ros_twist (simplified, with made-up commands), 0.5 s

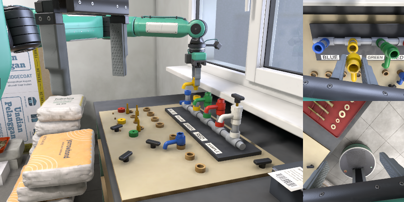R 558 -38 344, 0 0 -100, 0 -100 0, 110. L 494 710 178, 0 0 -100, 50 -87 1, 31. Base. Camera 760 -305 403, -40 87 -28, 91 41 -2

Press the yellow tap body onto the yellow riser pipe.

right_twist: {linear: {x: 0.000, y: 0.000, z: 0.000}, angular: {x: 0.00, y: 0.00, z: 0.00}}
right_gripper: {position: 0.110}
left_twist: {linear: {x: 0.002, y: 0.012, z: -0.007}, angular: {x: -0.01, y: 0.00, z: -0.02}}
left_gripper: {position: 0.000}
cmd_vel: {linear: {x: 0.000, y: 0.000}, angular: {z: 0.000}}
